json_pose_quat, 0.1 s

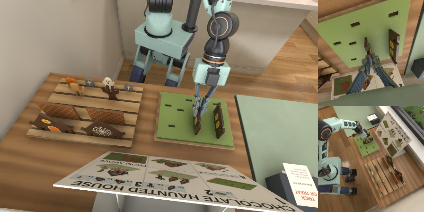R 406 353 70, 32 12 -94, -36 93 0, 7. Camera 772 340 545, -54 -21 -81, -45 89 7
{"arm": {"position": [0.406, 0.353, 0.070], "rotation": [0.173, -0.179, 0.968, 0.032], "gripper": 0.007}}

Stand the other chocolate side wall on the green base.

{"arm": {"position": [0.406, 0.352, 0.065], "rotation": [0.173, -0.178, 0.968, 0.033], "gripper": 0.000}}
